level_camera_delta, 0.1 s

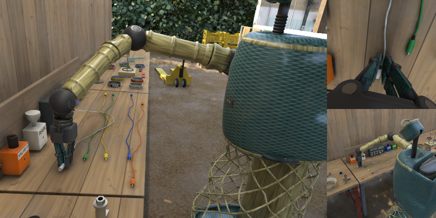R -324 548 782, -1 100 -4, 100 0 -6, 12. Base. Camera 575, 3 37 93, 100 -9 0

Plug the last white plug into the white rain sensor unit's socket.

R500474503500508500488 B500500500
